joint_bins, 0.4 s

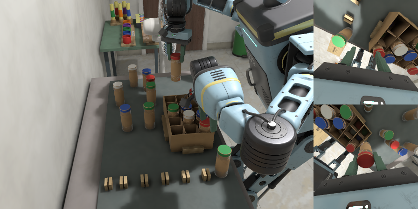R joints 127 30 -91 114 105 -91 20, 404 -94 271, 0 -1 -100, 90 -44 0, 43. L joints 104 56 -84 136 -84 92 -79, 313 207 173, -14 -4 -99, 35 -93 -2, 58. Torso joints 449. Base. Camera 475 909 752, 1 -81 -58, -100 1 -3

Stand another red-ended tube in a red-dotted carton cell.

127 80 122 86 127 136 176 88 120 176 132 141 136 134 45 134 128 128 128 128
